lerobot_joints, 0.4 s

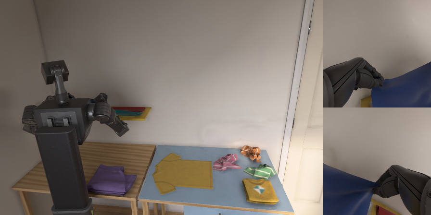R joints 40 13 -35 106 -6 -65 53, 643 -46 1282, 62 26 -74, 78 -14 61, 0, tips 9 35 105, 14 42 105, 3 40 106, -11 38 102, -24 40 92. L joints 44 32 -18 77 89 -44 -15, 684 193 1280, 34 -72 -61, -78 14 -60, 0, tips 13 -34 106, 20 -41 105, 6 -40 106, -8 -36 47, -18 -35 43. Torso joints 940. Base. Camera -1212 -596 1906, 93 2 -36, 1 -100 -5
{"right_j1.pos": 40.3, "right_j2.pos": 12.9, "right_j3.pos": -34.5, "right_j4.pos": 106.3, "right_j5.pos": -5.8, "right_j6.pos": -64.9, "right_j7.pos": 52.7, "right_grip.pos": 0, "right_thumb_x.pos": 9.4, "right_thumb_y.pos": 34.8, "right_thumb_z.pos": 104.6, "right_index_x.pos": 14.5, "right_index_y.pos": 41.6, "right_index_z.pos": 105.1, "right_middle_x.pos": 3.0, "right_middle_y.pos": 40.4, "right_middle_z.pos": 106.1, "right_ring_x.pos": -10.8, "right_ring_y.pos": 38.0, "right_ring_z.pos": 102.3, "right_little_x.pos": -23.7, "right_little_y.pos": 40.3, "right_little_z.pos": 92.0, "left_j1.pos": 44.5, "left_j2.pos": 31.6, "left_j3.pos": -17.9, "left_j4.pos": 76.9, "left_j5.pos": 89.3, "left_j6.pos": -44.4, "left_j7.pos": -14.7, "left_grip.pos": 0, "left_thumb_x.pos": 12.8, "left_thumb_y.pos": -34.1, "left_thumb_z.pos": 105.5, "left_index_x.pos": 19.9, "left_index_y.pos": -40.8, "left_index_z.pos": 105.1, "left_middle_x.pos": 6.5, "left_middle_y.pos": -39.7, "left_middle_z.pos": 105.9, "left_ring_x.pos": -8.3, "left_ring_y.pos": -36.4, "left_ring_z.pos": 46.8, "left_little_x.pos": -18.2, "left_little_y.pos": -34.8, "left_little_z.pos": 42.5, "t1.pos": 940.0, "forward.pos": 0.0, "left.pos": 0.0, "turn_left.pos": 0.0}

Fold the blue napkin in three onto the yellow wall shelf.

{"right_j1.pos": 40.6, "right_j2.pos": 12.6, "right_j3.pos": -34.1, "right_j4.pos": 103.7, "right_j5.pos": -4.7, "right_j6.pos": -63.4, "right_j7.pos": 52.6, "right_grip.pos": 0, "right_thumb_x.pos": 14.2, "right_thumb_y.pos": 51.7, "right_thumb_z.pos": 97.4, "right_index_x.pos": 16.6, "right_index_y.pos": 30.5, "right_index_z.pos": 100.4, "right_middle_x.pos": 3.8, "right_middle_y.pos": 34.7, "right_middle_z.pos": 102.5, "right_ring_x.pos": -10.8, "right_ring_y.pos": 38.0, "right_ring_z.pos": 102.3, "right_little_x.pos": -23.6, "right_little_y.pos": 40.2, "right_little_z.pos": 92.0, "left_j1.pos": 45.8, "left_j2.pos": 30.7, "left_j3.pos": -18.9, "left_j4.pos": 74.2, "left_j5.pos": 88.3, "left_j6.pos": -44.5, "left_j7.pos": -15.2, "left_grip.pos": 0, "left_thumb_x.pos": 13.9, "left_thumb_y.pos": -52.7, "left_thumb_z.pos": 97.7, "left_index_x.pos": 17.6, "left_index_y.pos": -34.0, "left_index_z.pos": 102.4, "left_middle_x.pos": 4.7, "left_middle_y.pos": -31.6, "left_middle_z.pos": 101.5, "left_ring_x.pos": -8.5, "left_ring_y.pos": -36.2, "left_ring_z.pos": 46.5, "left_little_x.pos": -17.6, "left_little_y.pos": -34.0, "left_little_z.pos": 43.2, "t1.pos": 939.9, "forward.pos": -0.1, "left.pos": 0.0, "turn_left.pos": 0.0}
